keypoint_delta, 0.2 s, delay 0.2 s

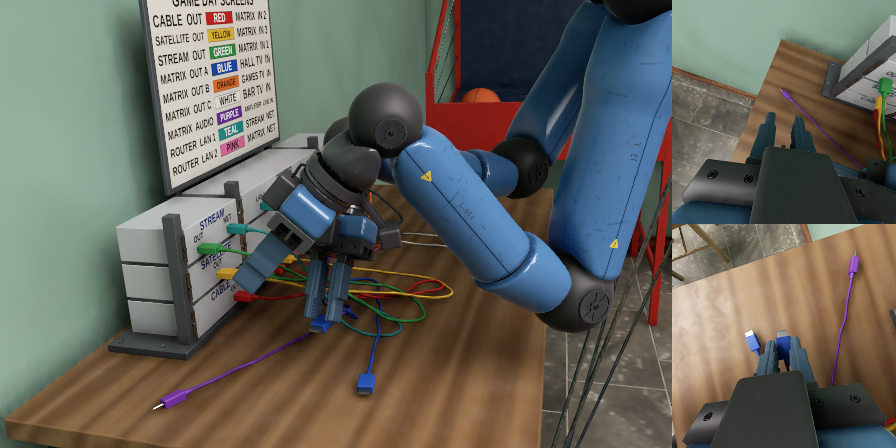R -37 361 781, -21 86 -47, -91 0 41, 19. L -107 270 694, -68 73 9, 14 0 99, 24. Base. Camera 446, -2 30 95, 100 6 0

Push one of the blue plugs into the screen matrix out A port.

R531466562440496523483497520 B500500500
